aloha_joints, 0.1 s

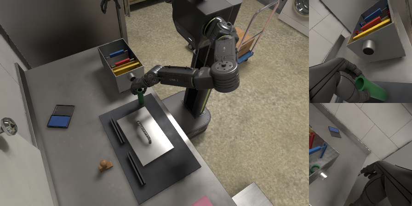R joints 26 121 -22 129 97 -46 34, 402 -374 290, 0 0 -100, 100 0 0, 81, tips 13 -10 103, 18 89 104, 3 90 105, -11 90 102, -24 88 86. L joints 108 53 -125 116 80 -31 17, 484 139 124, 0 0 -100, -63 77 0, 25, tips 12 -20 104, 17 -58 106, 3 -57 106, -11 -51 102, -23 -52 92. Torso joints 808. Base. Camera 727 730 934, -28 -49 -82, -87 49 0
[1.884, 0.918, -2.180, 2.027, 1.393, -0.540, 0.296, 0.32, 0.012, -0.020, 0.104, 0.017, -0.058, 0.106, 0.003, -0.057, 0.106, -0.011, -0.051, 0.102, -0.023, -0.052, 0.092, 0.457, 2.111, -0.381, 2.258, 1.686, -0.799, 0.585, 1.00, 0.013, -0.010, 0.103, 0.018, 0.089, 0.104, 0.003, 0.090, 0.105, -0.011, 0.090, 0.102, -0.024, 0.088, 0.086, 0.808, 0.000, 0.000, 0.000]

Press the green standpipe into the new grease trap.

[1.983, 0.946, -2.125, 2.053, 1.546, -0.640, 0.221, 0.13, 0.013, -0.033, 0.101, 0.018, -0.049, 0.103, 0.004, -0.053, 0.104, -0.011, -0.051, 0.102, -0.023, -0.053, 0.092, 0.461, 2.113, -0.385, 2.259, 1.687, -0.798, 0.584, 1.00, 0.013, -0.010, 0.103, 0.018, 0.089, 0.104, 0.003, 0.090, 0.105, -0.011, 0.090, 0.102, -0.024, 0.088, 0.086, 0.808, 0.000, 0.000, 0.000]
